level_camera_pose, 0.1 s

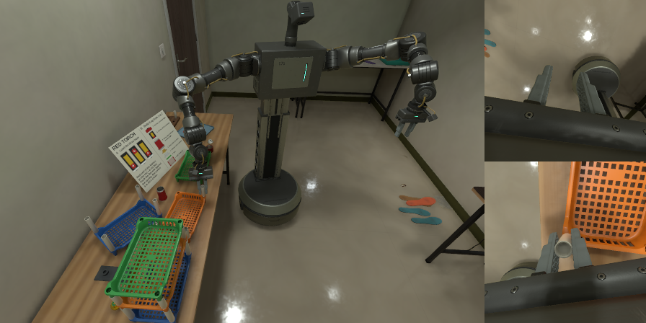R -185 858 783, 6 94 -34, -99 0 -16, 18. L 755 607 922, 1 100 0, -100 1 -4, 36. Base. Camera 943, 1 65 76, 100 -1 0
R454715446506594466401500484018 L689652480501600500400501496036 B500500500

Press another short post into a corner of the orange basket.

R454717446505594466401500484000 L689652481
